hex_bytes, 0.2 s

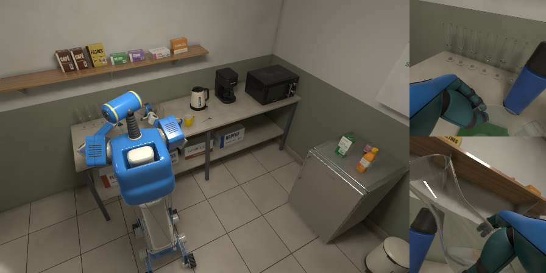R -534 1211 1740, -52 59 61, 4 -70 71, 93, tips 16 -9 123, 21 101 125, 4 97 127. L -743 1289 1628, 42 70 59, 90 -22 -38, 2, tips 15 -36 125, 21 -53 126, 4 -54 126. Base. Camera 1433, 1 66 75, 100 -1 0

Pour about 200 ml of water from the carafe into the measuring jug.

7FB7AB82F77571B6A92A17E280D80381080680A800800800800800800800800800FFF80A7D37E98008167F17FE80F7F9800800800
